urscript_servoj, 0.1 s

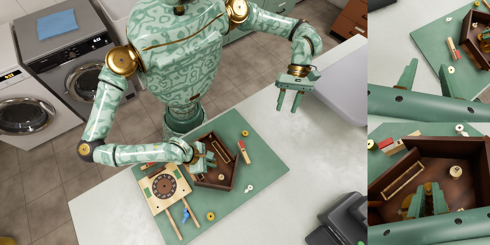R joints 62 53 -70 119 -130 61 -14, 469 -118 61, 32 55 -77, 87 -50 0, 14. L joints 59 58 -38 127 -133 93 -13, 474 193 204, 46 -44 -77, -69 -72 0, 40. Torso joints 336. Base. Camera 616 -284 808, -43 19 -88, 52 85 -7
servoj([1.0840, 0.9212, -1.2221, 2.0685, -2.2649, 1.0723, -0.2527]) # right
rq_move(222) # right
servoj([1.0319, 1.0043, -0.6694, 2.2244, -2.3228, 1.6163, -0.2273]) # left
rq_move(162) # left
set_torso([0.336])
set_base([0.000, 0.000, 0.0000])

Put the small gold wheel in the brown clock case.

servoj([1.0789, 0.9185, -1.2240, 2.0617, -2.2666, 1.0659, -0.2547]) # right
rq_move(255) # right
servoj([1.0319, 1.0038, -0.6697, 2.2233, -2.3229, 1.6159, -0.2279]) # left
set_base([0.000, 0.000, -0.0001])
